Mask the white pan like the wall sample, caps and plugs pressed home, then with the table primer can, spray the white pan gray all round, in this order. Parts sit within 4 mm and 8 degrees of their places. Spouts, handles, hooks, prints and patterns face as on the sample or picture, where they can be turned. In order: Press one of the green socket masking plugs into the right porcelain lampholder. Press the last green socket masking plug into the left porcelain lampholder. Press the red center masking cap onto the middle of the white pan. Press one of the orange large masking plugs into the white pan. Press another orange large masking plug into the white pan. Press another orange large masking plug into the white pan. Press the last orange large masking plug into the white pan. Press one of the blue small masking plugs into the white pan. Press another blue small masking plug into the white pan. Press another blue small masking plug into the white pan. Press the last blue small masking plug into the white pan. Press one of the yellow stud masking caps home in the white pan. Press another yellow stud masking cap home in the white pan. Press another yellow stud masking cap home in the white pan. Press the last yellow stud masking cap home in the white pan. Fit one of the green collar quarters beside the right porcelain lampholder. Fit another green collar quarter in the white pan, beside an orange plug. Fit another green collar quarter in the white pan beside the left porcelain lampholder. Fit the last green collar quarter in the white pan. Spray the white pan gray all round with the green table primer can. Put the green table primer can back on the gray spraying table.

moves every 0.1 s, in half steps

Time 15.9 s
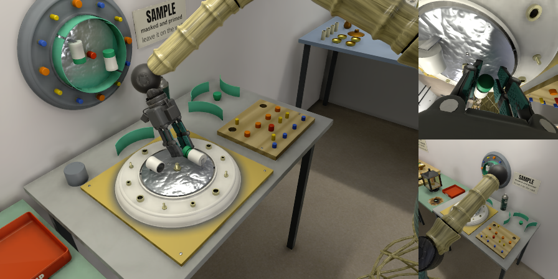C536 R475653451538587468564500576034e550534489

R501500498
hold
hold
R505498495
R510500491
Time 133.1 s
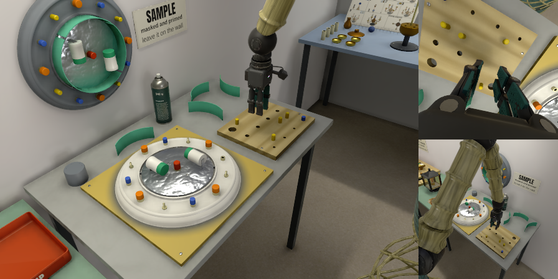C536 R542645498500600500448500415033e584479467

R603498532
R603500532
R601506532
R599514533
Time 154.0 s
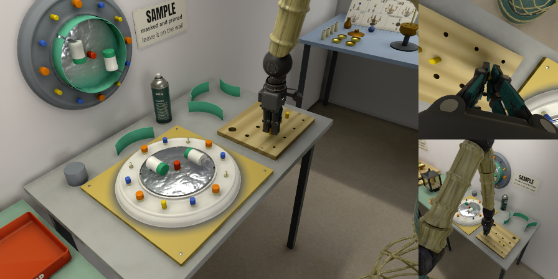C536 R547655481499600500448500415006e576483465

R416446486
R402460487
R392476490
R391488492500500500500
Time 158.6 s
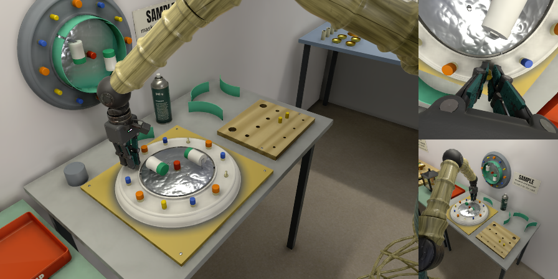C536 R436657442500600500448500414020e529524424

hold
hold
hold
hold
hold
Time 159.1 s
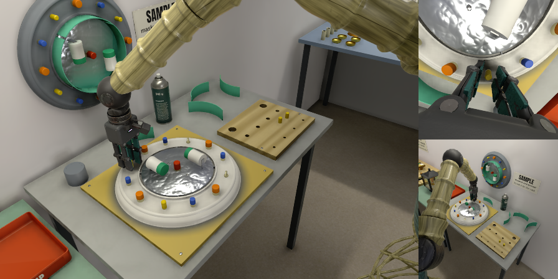C536 R436657442500600500448500415027e529524424

R500478500
R504456501
R528442514
R556446527500500500505
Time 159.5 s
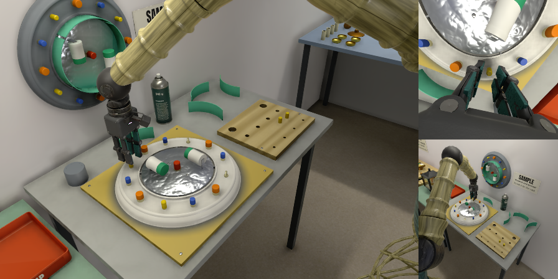C536 R439649443500600500448500415027e532518424

R578454540
R590466548
R597480550
R597490550
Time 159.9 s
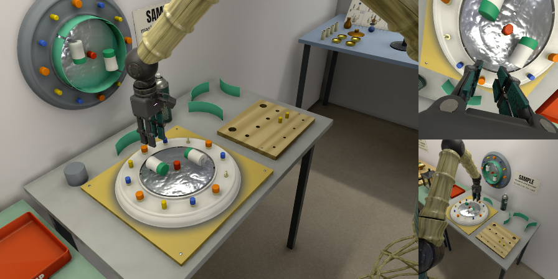C536 R457642453499600500448499415032e543502430

R597496548
R597498550
R599498549
R599498549
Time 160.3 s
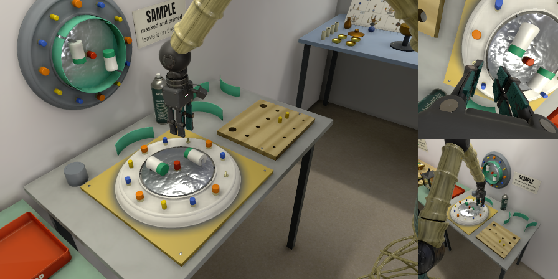C536 R478641464499600500448499415032e553492439

R597500550
R597500548
R597500550
R597498550
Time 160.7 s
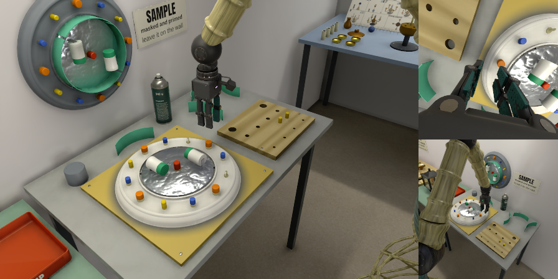C536 R499641475499600500448499415032e564485448

R597498550
R597498550
R597500548
R597500548
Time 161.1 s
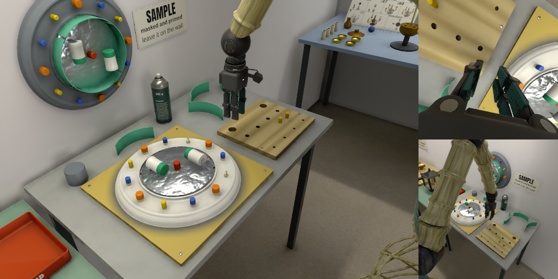C536 R521641486499600500448500415032e575480457

R595500550
R595500550
R595508548
R595516548500500498500
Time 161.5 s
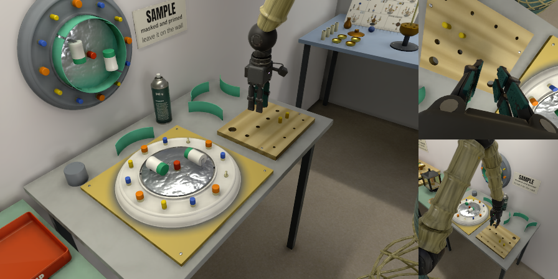C536 R542642497499600500448500414032e587477467

R590534546
R581548542
R564558533
R545558524
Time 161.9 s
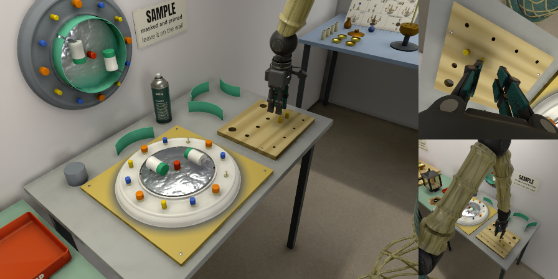C536 R559652507499600499448499415032e593482480

R523536511
R507512502
hold
hold
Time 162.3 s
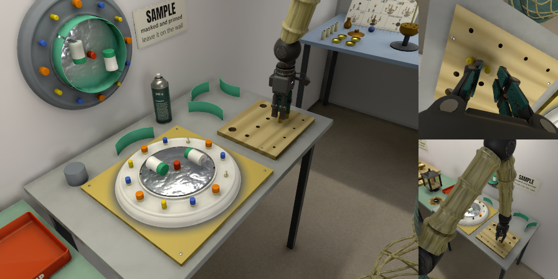C536 R562657508500600500448500415032e591485483

hold
R500518502
R500532502
R500532500
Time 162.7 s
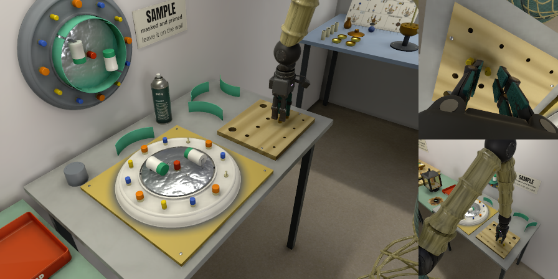C536 R562660508500600500448500415032e589488485

R500522500
hold
hold
R500498498500500500468
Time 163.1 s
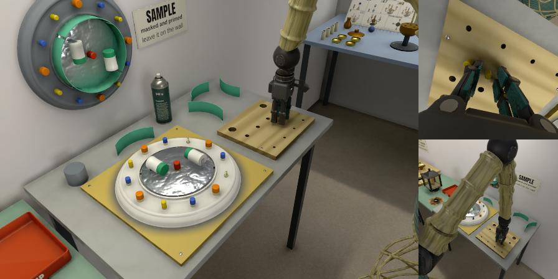C536 R562663509500600500448500415032e587490487

R500500500
hold
hold
hold
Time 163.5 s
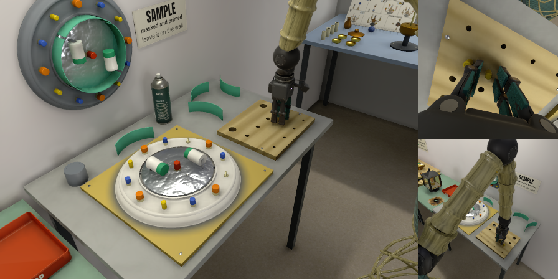C536 R562663509500600500448500415032e587490487

hold
hold
hold
hold
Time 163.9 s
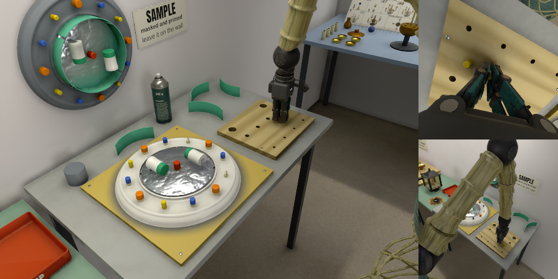C536 R562663509500600500448500415006e587490487

hold
R500484498
R497466495
R486448477
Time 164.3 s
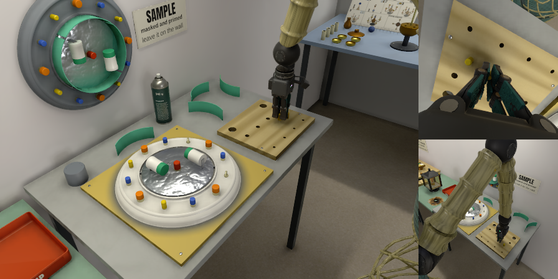C536 R562660508500600500448500415006e589487485

R472440453
R456444433
R448456422
R442472418500500500500
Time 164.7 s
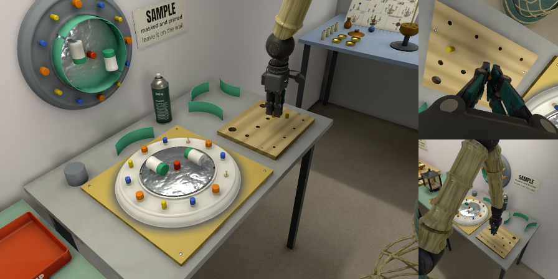C536 R552648493500600500448501415006e587478470

R441486414
R440494410
R440498410
R439500412
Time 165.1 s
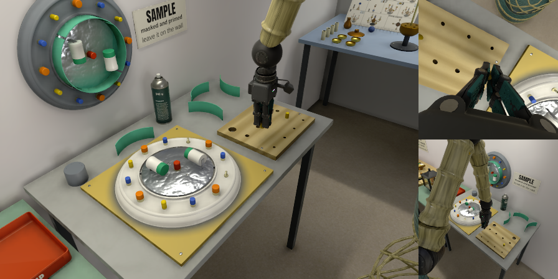C536 R539646474500600501448501415006e578477454

R439500412
R439500412
R441500412
R441500412
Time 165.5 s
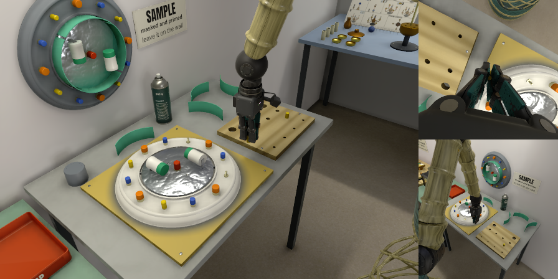C536 R526647454500600500448501415006e570478439

R439502412
R439504412500500500500
R439508414
R448512424
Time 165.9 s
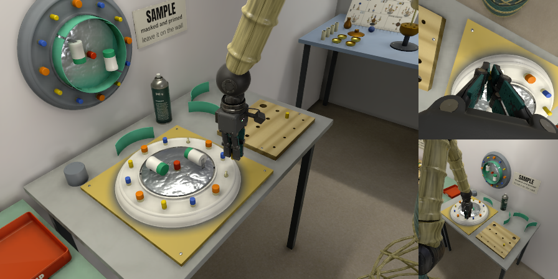C536 R513648435501600501448501415006e562481423

R458514440
R476510469
R494504491
hold
